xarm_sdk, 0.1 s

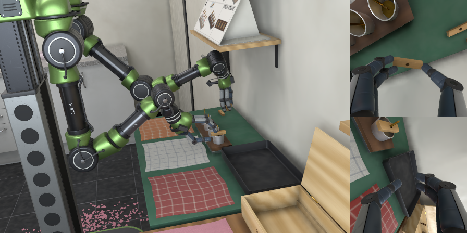R 532 -215 131, 87 -2 -50, 49 -13 86, 29, tips 0 -24 146, 12 22 147, -12 22 147. L 705 114 104, 11 -6 -99, 51 86 0, 53, tips 0 36 145, 12 -39 147, -12 -30 146. Base. Camera 260 -1405 695, 12 92 -37, 98 -16 -10
right.set_servo_cartesian([531.7, -214.6, 131.4, 120.1, -5.9, 85.6])
right.set_gripper_position(195)
right.move_thumb(0.0, -23.6, 145.5)
right.move_index(11.5, 22.5, 146.6)
right.move_middle(-11.5, 22.3, 146.7)
left.set_servo_cartesian([704.7, 114.5, 104.4, -179.9, 7.1, 149.2])
left.set_gripper_position(357)
left.move_thumb(0.0, 35.5, 145.1)
left.move_index(11.5, -38.8, 147.1)
left.move_middle(-11.5, -30.4, 146.1)
base.move(0.0, 0.0, 0.0)

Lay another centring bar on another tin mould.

right.set_servo_cartesian([530.2, -218.3, 130.7, 119.3, 3.8, 92.4])
right.set_gripper_position(193)
right.move_thumb(0.0, -24.2, 145.5)
right.move_index(11.5, 22.1, 146.5)
right.move_middle(-11.5, 22.4, 146.7)
left.set_servo_cartesian([694.8, 92.7, 111.7, -179.8, 7.6, 141.2])
left.set_gripper_position(255)
left.move_thumb(0.0, 30.3, 144.3)
left.move_index(11.5, -30.1, 146.1)
left.move_middle(-11.5, -30.2, 146.1)
base.move(-0.1, -0.1, 0.0)
